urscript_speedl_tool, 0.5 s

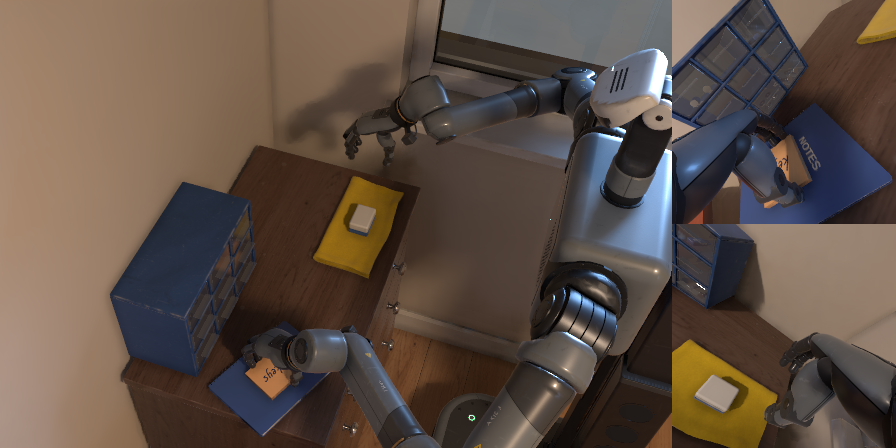R 108 1222 1238, 0 100 1, -92 0 38, 60, tips 17 8 124, 27 85 125, 6 85 125, -16 85 121. L -73 1356 790, -6 100 -1, 74 3 -67, 71, tips 16 -3 124, 28 -90 125, 6 -91 124, -16 -86 120. Camera 2187, 2 76 65, 100 -3 0

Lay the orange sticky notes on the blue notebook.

speedl(in_tool([0.000, 0.000, 0.000, 0.00, 0.00, 0.00]), a=5) # right
rq_move(95) # right
set_thumb([0.000, 0.000, 0.000]) # right
set_index([0.000, 0.000, 0.000]) # right
set_middle([0.000, 0.000, 0.000]) # right
set_ring([0.000, 0.000, 0.000]) # right
speedl(in_tool([0.000, 0.000, 0.000, 0.00, 0.00, 0.00]), a=5) # left
rq_move(49) # left
set_thumb([-0.002, 0.041, 0.000]) # left
set_index([0.000, -0.023, -0.001]) # left
set_middle([0.000, -0.018, 0.001]) # left
set_ring([0.000, -0.010, -0.001]) # left
